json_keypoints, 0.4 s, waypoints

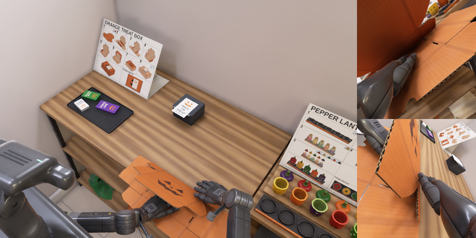R 506 -134 822, 1 0 -100, 31 95 0, 26, tips 50 106 73, 26 141 101, 5 154 102, -17 145 97, -39 121 88. L 389 16 757, 30 -4 -95, -94 15 -31, 31, tips 55 -104 75, 27 -144 96, 4 -155 100, -18 -145 97, -40 -123 85. Base. Camera -27 -389 1958, 53 42 -74, 61 -79 -1
{"right": {"points": [505.1, -133.4, 941.7, 498.5, -155.5, 821.7, 513.1, -111.6, 821.7], "thumb": [50.4, 105.9, 73.4], "index": [26.3, 140.7, 100.6], "middle": [4.6, 153.6, 102.0], "ring": [-17.3, 145.2, 97.1], "little": [-39.4, 120.6, 88.3]}, "left": {"points": [352.3, 20.9, 871.0, 364.8, 19.3, 749.0, 412.5, 11.8, 764.5], "thumb": [55.1, -103.8, 74.7], "index": [27.3, -144.1, 96.3], "middle": [4.1, -154.8, 100.3], "ring": [-17.9, -145.1, 97.2], "little": [-40.0, -123.3, 85.1]}, "base": [0.0, 0.0, 0.000]}

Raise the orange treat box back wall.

{"right": {"points": [474.2, -134.7, 920.5, 466.8, -157.7, 800.5, 483.1, -111.5, 800.6], "thumb": [58.6, 102.8, 73.5], "index": [27.1, 143.6, 96.5], "middle": [4.6, 153.7, 101.9], "little": [-40.0, 123.1, 84.9]}, "left": {"points": [354.1, 20.6, 857.8, 364.8, 19.5, 737.1, 397.9, 14.3, 745.0], "index": [26.4, -139.7, 101.1], "middle": [7.1, -136.7, 116.4], "ring": [-16.0, -133.7, 108.5], "little": [-39.9, -125.0, 83.4]}}
